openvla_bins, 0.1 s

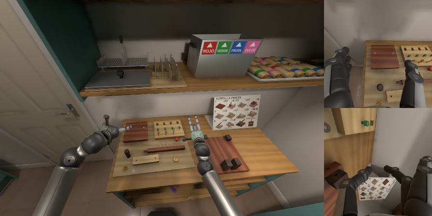R 239 153 791, 11 -33 94, -27 -92 -29, 27, tips 0 -23 145, 23 98 133, 0 22 147, -23 102 129. L -270 116 659, -1 -11 99, 100 0 1, 126, tips 0 76 145, 23 -74 147, 0 -74 147, -23 -74 147. Base. Head 0 41. Camera 797, 0 -75 -66

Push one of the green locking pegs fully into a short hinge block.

112 126 130 119 130 107 55 128 128 128 128 128 128 128 128 128 128 127 129 128 128 128 128 128 128 255 128 128 128 128 128 128 128 128 128 128 128 128 128 128 128 128 128
